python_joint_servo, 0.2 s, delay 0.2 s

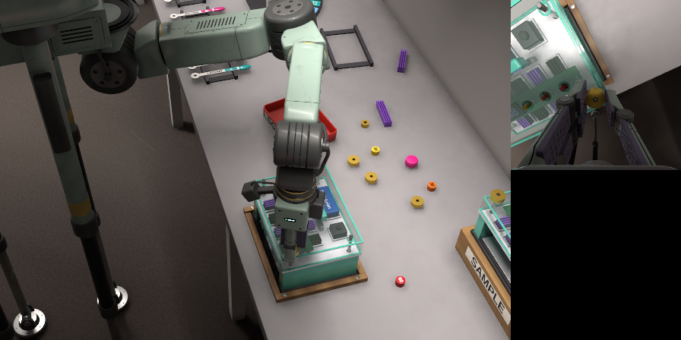R joints 14 102 81 97 77 97 96, 449 -461 125, 0 0 -100, -48 -88 0, 23. Torso joints 619. Base. Camera 164 -1179 1135, 20 65 -73, 96 -29 0
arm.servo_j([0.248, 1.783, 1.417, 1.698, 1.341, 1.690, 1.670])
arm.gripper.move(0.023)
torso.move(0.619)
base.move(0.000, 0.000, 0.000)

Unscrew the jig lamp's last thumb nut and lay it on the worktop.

arm.servo_j([0.240, 1.849, 1.474, 1.696, 1.285, 1.629, 0.828])
arm.gripper.move(0.013)
